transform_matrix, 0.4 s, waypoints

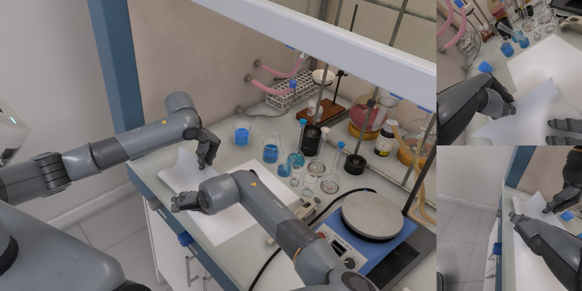R 483 4 7, -19 7 -98, 76 64 -10, 28, tips 58 103 74, 33 142 96, 6 153 101, -22 144 97. L 664 65 56, -24 4 -97, -92 32 24, 0, tips 16 -39 125, 24 -53 126, 6 -50 126, -13 -48 121. Camera -49 -346 799, 69 35 -63, 46 -89 1
right matrix: -0.623 0.758 -0.193 0.483 0.762 0.644 0.068 0.004 0.175 -0.105 -0.979 0.007; gripper: 0.028; thumb: 0.058 0.103 0.074; index: 0.033 0.142 0.096; middle: 0.006 0.153 0.101; ring: -0.022 0.144 0.097
left matrix: -0.318 -0.918 -0.237 0.664 -0.947 0.317 0.043 0.065 0.036 0.238 -0.970 0.056; gripper: 0.000; thumb: 0.016 -0.039 0.125; index: 0.024 -0.053 0.126; middle: 0.006 -0.050 0.126; ring: -0.013 -0.048 0.121

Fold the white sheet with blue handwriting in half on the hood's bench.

right matrix: -0.623 0.758 -0.193 0.483 0.762 0.644 0.068 0.005 0.176 -0.104 -0.979 -0.001; gripper: 0.027; thumb: 0.057 0.104 0.074; index: 0.034 0.142 0.096
left matrix: -0.318 -0.918 -0.238 0.664 -0.947 0.317 0.043 0.064 0.036 0.239 -0.970 0.053; gripper: 0.032; thumb: 0.017 -0.022 0.123; index: 0.026 -0.071 0.125; middle: 0.006 -0.070 0.125; ring: -0.015 -0.071 0.122
